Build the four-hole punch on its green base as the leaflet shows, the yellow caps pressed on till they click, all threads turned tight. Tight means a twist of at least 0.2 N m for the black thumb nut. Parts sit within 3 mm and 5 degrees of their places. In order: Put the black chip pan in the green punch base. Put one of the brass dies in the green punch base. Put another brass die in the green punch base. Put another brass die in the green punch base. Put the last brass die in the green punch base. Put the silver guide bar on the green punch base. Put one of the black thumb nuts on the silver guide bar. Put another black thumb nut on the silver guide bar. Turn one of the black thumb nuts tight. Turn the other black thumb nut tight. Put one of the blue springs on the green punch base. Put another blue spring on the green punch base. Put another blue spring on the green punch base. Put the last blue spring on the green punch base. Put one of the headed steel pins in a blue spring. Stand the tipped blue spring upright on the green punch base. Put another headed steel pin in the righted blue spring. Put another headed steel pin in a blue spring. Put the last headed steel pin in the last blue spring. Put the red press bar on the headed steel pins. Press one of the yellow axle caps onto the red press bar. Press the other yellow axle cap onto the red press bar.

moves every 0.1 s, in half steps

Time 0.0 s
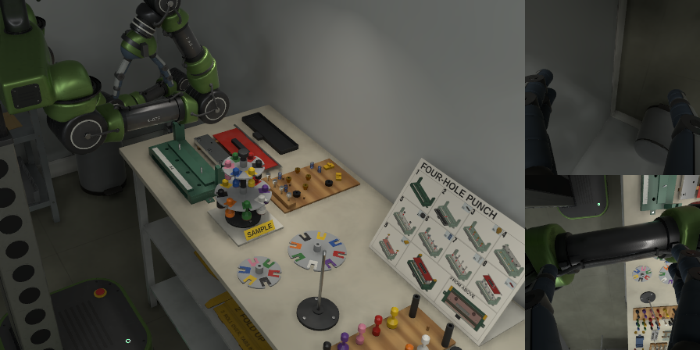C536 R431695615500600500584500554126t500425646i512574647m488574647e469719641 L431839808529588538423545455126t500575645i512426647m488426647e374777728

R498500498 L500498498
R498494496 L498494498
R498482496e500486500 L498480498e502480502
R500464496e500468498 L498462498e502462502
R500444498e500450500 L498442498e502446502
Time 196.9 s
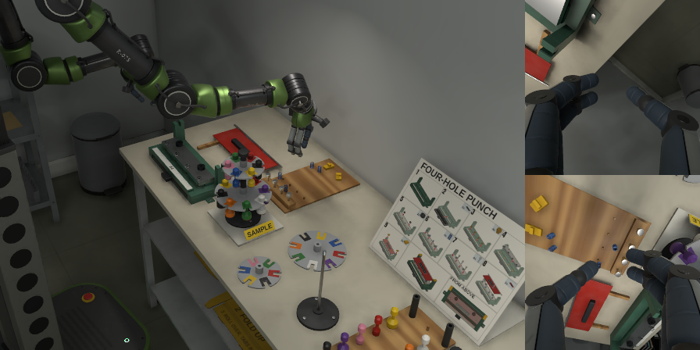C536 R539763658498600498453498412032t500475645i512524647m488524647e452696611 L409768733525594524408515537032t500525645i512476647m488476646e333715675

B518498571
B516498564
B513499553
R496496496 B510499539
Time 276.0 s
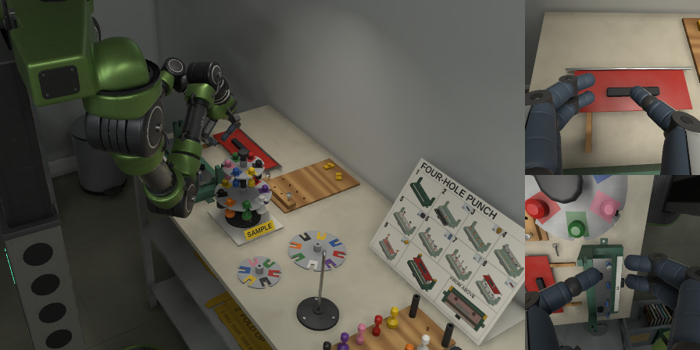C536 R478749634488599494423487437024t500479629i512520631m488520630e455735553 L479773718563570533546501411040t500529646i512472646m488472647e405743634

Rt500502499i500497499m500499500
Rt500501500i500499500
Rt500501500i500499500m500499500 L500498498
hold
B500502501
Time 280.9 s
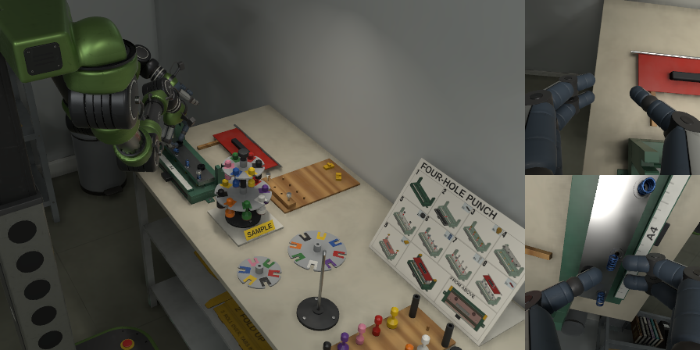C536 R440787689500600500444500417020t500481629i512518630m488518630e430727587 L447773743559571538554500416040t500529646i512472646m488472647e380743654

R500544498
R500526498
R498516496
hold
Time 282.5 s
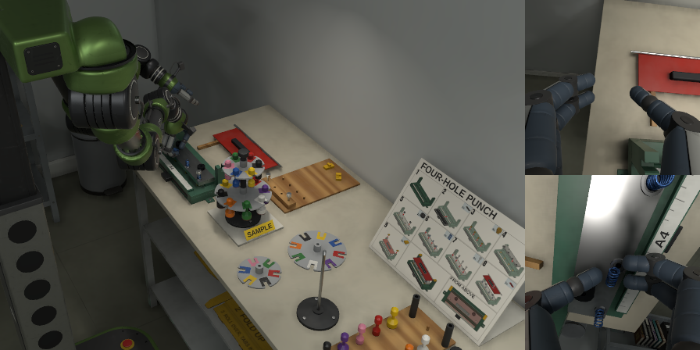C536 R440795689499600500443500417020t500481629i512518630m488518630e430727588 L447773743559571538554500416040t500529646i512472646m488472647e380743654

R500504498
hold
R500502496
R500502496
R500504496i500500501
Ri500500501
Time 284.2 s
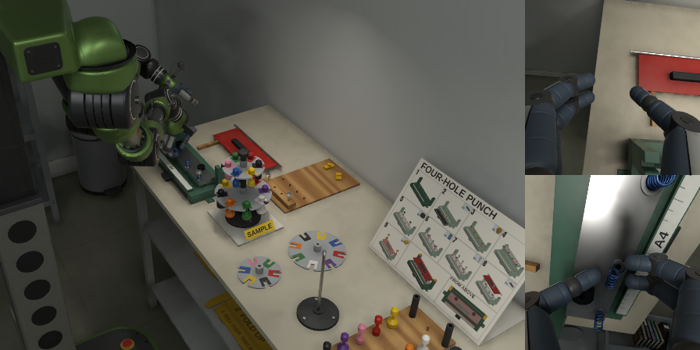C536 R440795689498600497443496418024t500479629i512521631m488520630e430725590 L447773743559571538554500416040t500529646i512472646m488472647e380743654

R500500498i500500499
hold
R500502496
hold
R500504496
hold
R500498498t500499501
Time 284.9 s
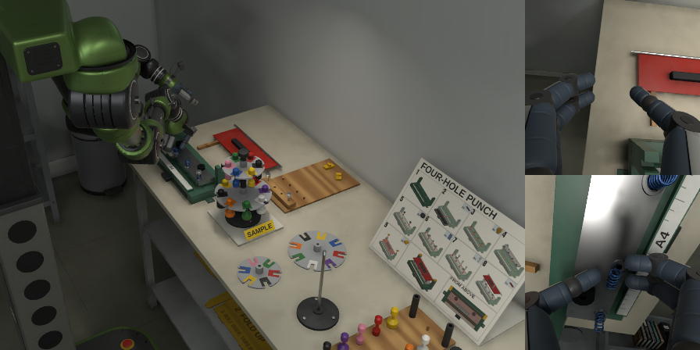C536 R440795689498600496443496418024t500479629i512521630m488520630e430724591 L447773743559571538554500416040t500529646i512472646m488472647e380743654

R500498496
hold
Rt500498501
hold
Rt500498501
Rt500500501i500499500m500499500
R500498498t500504500i500495500m500495500
R498496498t500505500
Rt500505500i500495500m500495500
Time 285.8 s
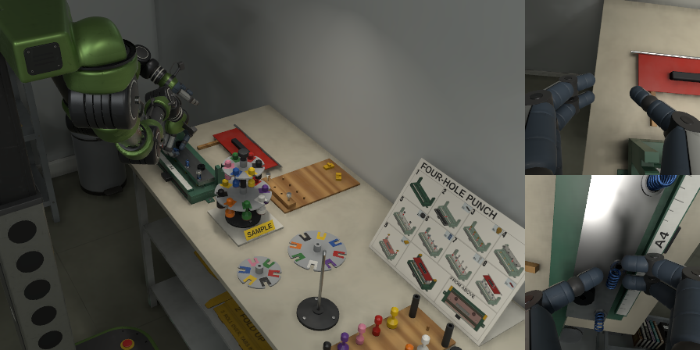C536 R440795689498600496443495418017t500482629i512517630m488516630e430724591 L447773743559571538554500416040t500529646i512472646m488472647e380743654

Rt500505500i500495500m500495500
Rt500505500i500495500m500495500
Rt500505500i500495500m500495500
Rt500505500i500495500m500495500
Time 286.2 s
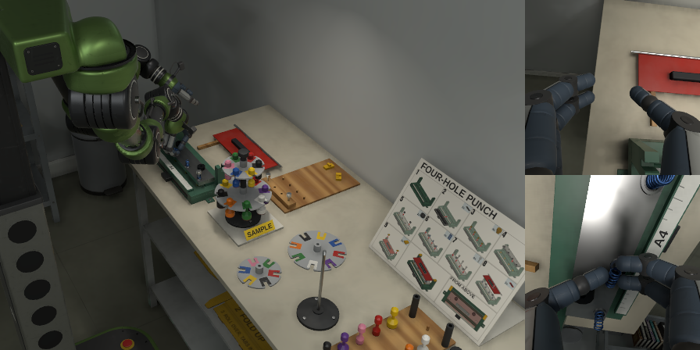C536 R440795689498600496444495418006t500488629i512511630m488512631e430724591 L447773743559571538554500416040t500529646i512472646m488472647e380743654

Rt500501500i500495500m500500501
Rt500499500i500495500m500501500
Ri500495500
Rt500502499i500500499m500497499
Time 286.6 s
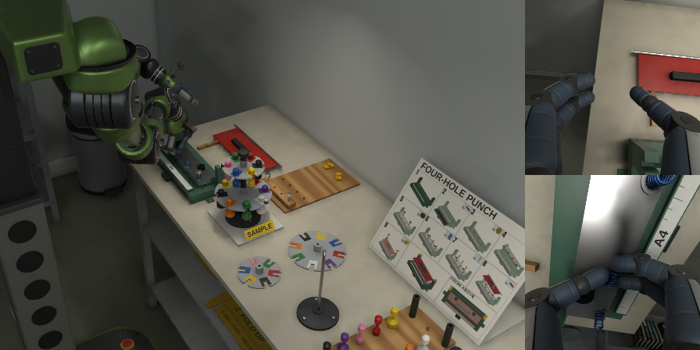C536 R440795689498600496444495418004t500487630i512506630m488512631e430724591 L447773743559571538554500416040t500529646i512472646m488472647e380743654

Rt500505498i500500499m500496498
Rm500496498
hold
hold
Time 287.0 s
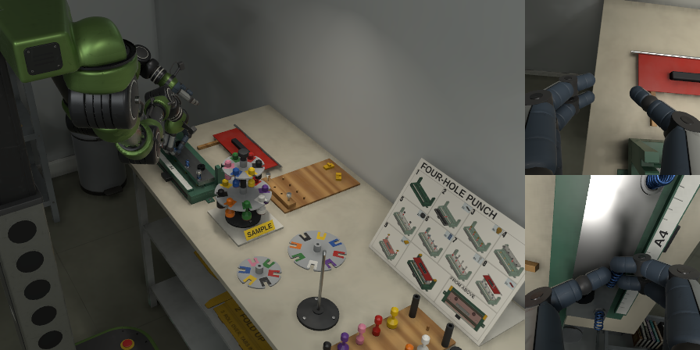C536 R440795689498600496444495418002t500490629i512506630m488511631e430724591 L447773743559571538554500416040t500529646i512472646m488472647e380743654

R500496498m500496499
R500492498
R500484496
R500478496
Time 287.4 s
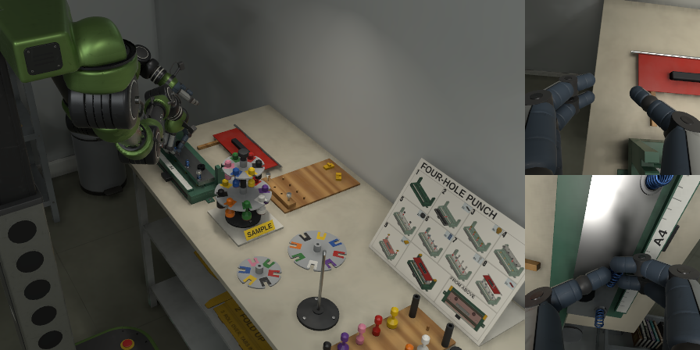C536 R440794689498600496444496418002t500490629i512506630m488511631e430724591 L447773743559571538554500416040t500529646i512472646m488472647e380743654

R500472496
R500466498
R500466498
R500466498
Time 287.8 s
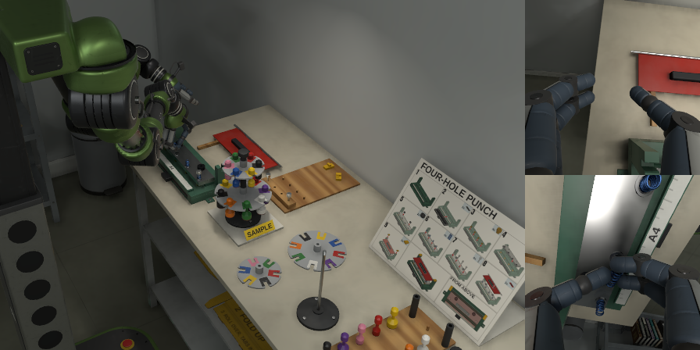C536 R440790689498600496443496418002t500490629i512506630m488511631e430725590 L447773743559571538554500416040t500529646i512472646m488472647e380743654

R500476496m500495497
hold
hold
hold
hold
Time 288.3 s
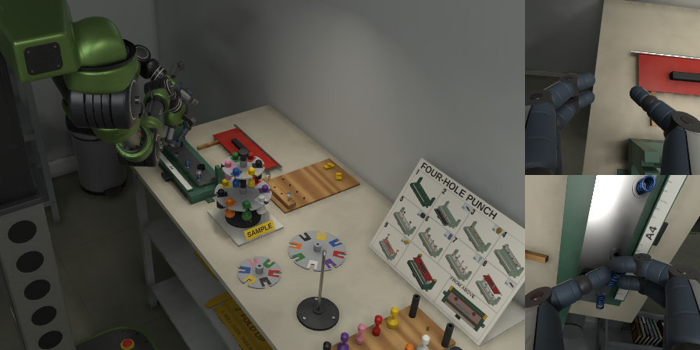C536 R440787689498600496444496418002t500490629i512506630m488511631e430725590 L447773743559571538554500416040t500529646i512472646m488472647e380743654

R500488498507516511500 L499492490494498497500
R500478496512532525500 L499488484484494495500
R503474494520554542500 L496484480473492492500
R503478492523568554500 L496484480465488491500
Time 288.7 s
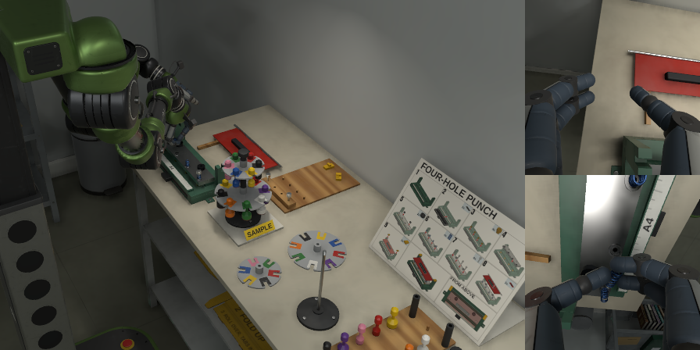C536 R440785689488599502434493425002t500490629i512506630m488511631e432727588 L447772742560572535556494417040t500529646i512472646m488472647e380743654

R503482492524578564500 L494482482461488489500
R501488494524582568500 L492484483457486490500
R500488496522582572500 L491484485457488490500
R498488498520580573500 L491484487455488490500
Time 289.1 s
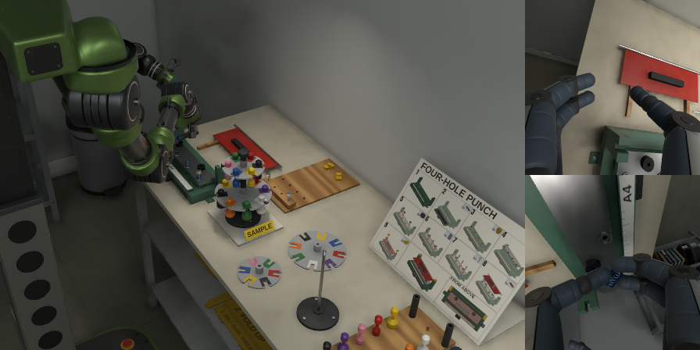C536 R440783689463590522415477452002t500490629i512506630m488511631e436732581 L446771739562575524560476424040t500529646i512472646m488472647e379742656

R498488498518580575500 L489484489455490490500
R496486500517580577500 L489484487455490490500
R494486501515580579500 L489482489455490490500
R494484501513578579500 L489480489455490490500
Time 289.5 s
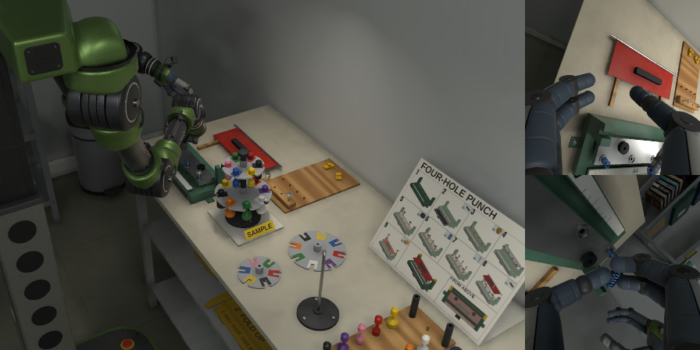C536 R439781690446565554420442490002t500490629i512506630m488511631e438737573 L445768737565575508562453437040t500529646i512472646m488472647e379741659

R494486499509576582500 L487478489455492490500
R494488499507574582500 L487476489455494490500
R496492498503574584500 L485474489455494488500
R494496497499572586500 L483472489455494488500
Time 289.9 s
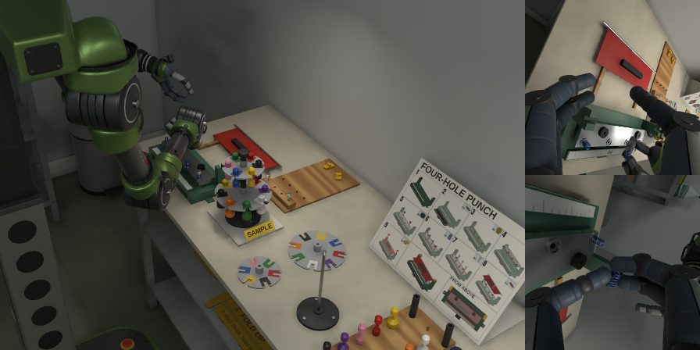C536 R438778691451539578453413513002t500490629i512506630m488511631e438741565 L443765736569572492561436454040t500529646i512472646m488472647e378739663

R492500495498570589500 L483472487455496490500
R489504493496566589500 L481468490455498490500
R487512491492564591500 L479466490455498490500
R487518489490562591500 L477464490455500488500
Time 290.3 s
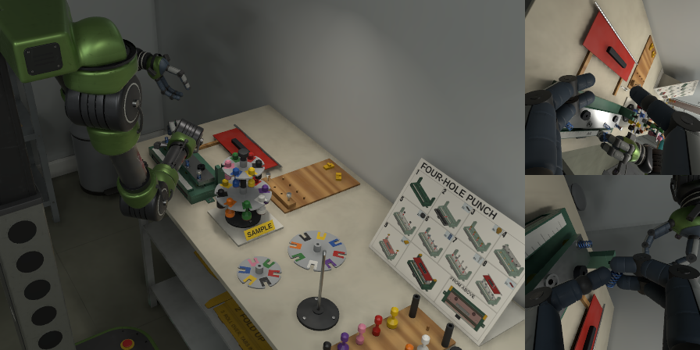C536 R437778691469521593505403524002t500490629i512506630m488511631e437744559 L440760734574564477558423472040t500529646i512472646m488472647e377737666

R487526487488560593500 L477464488455500488500
R487530487488558593500 L475464488455502488500
R491536489488558593500 L475464486455504488500
R497542490490558591500 L473466484457506488500
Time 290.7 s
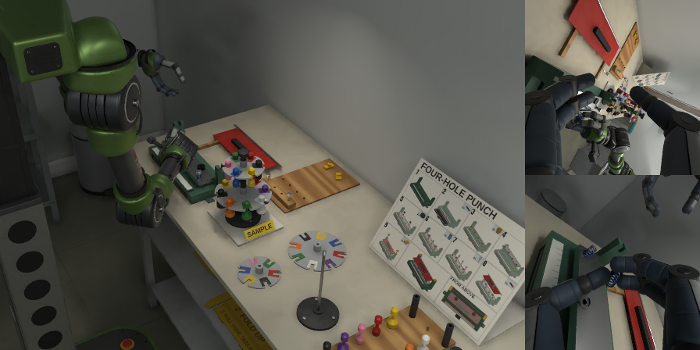C536 R435783690491517598557420519002t500490629i512506630m488511631e435745554 L437755732577551462553415492040t500529646i512472646m488472647e375736668

R509540493493552581500 L474470482461506487500
R520536494496546565500 L478476482469506489500
R520524494497530540500 L487484485
hold
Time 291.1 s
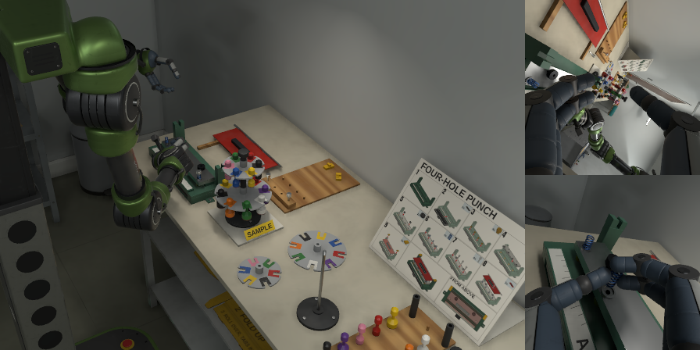C536 R438789689509521597586449503002t500490629i512506630m488511631e434746552 L433751730578539452547412507040t500529646i512472646m488472647e374735669

R506504496501506508500
R502500498
hold
hold
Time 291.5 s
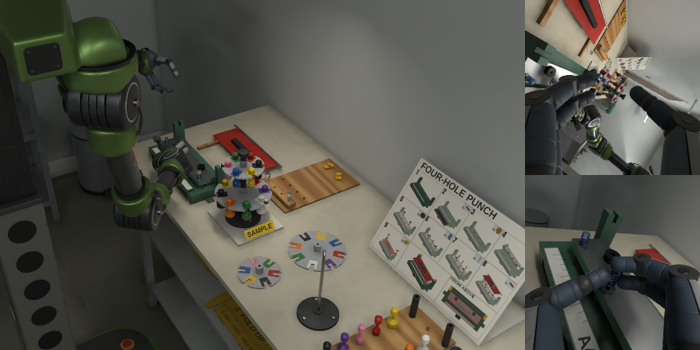C536 R438789689511521597588452500002t500490629i512506630m488511631e434746552 L433750729578538451547412508040t500529646i512472646m488472647e374735669

R502500500500500498500 L498490496488502505500
R502502500 L497484494481504508500
R502504500 L497484494481504508500
hold
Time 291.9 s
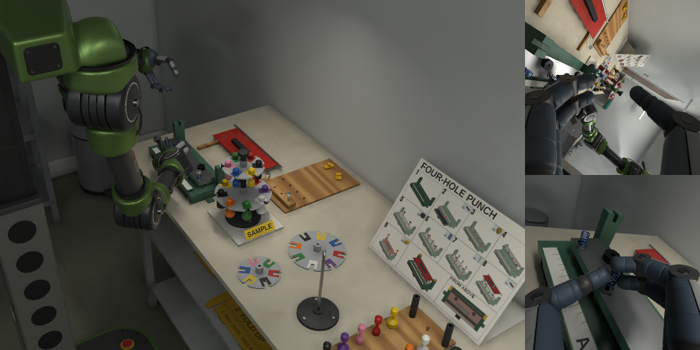C536 R439790689511521597587451500002t500490629i512506630m488511631e434746553 L433749729577536447550414513040t500529646i512472646m488472647e374735670

R500502498
hold
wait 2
R500500496
R499500494
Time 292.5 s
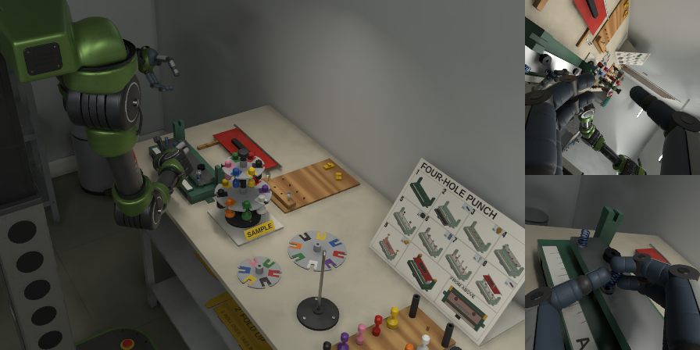C536 R439790689511521597587451500002t500490629i512506630m488511631e434746553 L433748729576536446550415515040t500529646i512472646m488472647e374735670

R499502494
hold
R500502496
R500504498
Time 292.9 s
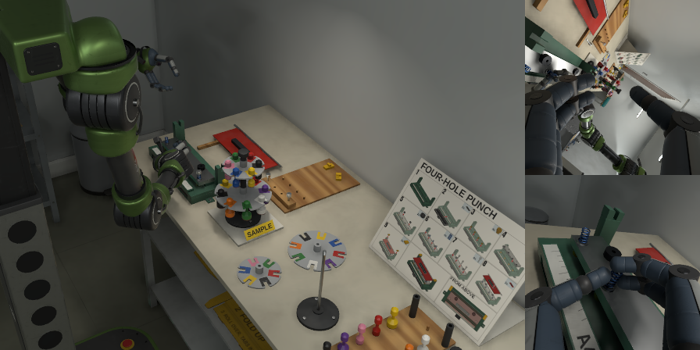C536 R439791689511521597587451500002t500490629i512506630m488511631e434746553 L433748729576536446550415515040t500529646i512472646m488472647e374735670

hold
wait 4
R498500496
hold
hold
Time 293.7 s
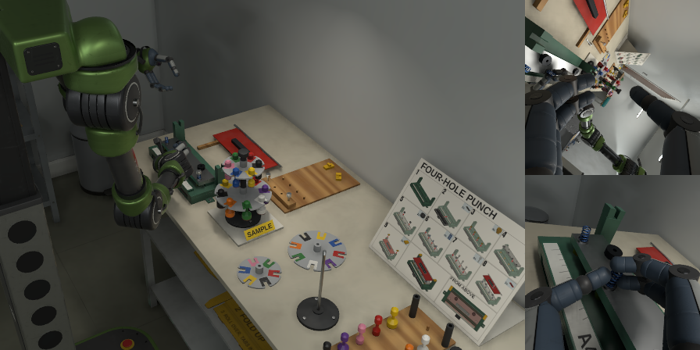C536 R439792689511521597587451500002t500490629i512506630m488511631e434746553 L433748729576536446550415515040t500529646i512472646m488472647e374735670

Rt500502500m500495497
hold
R500498498
hold
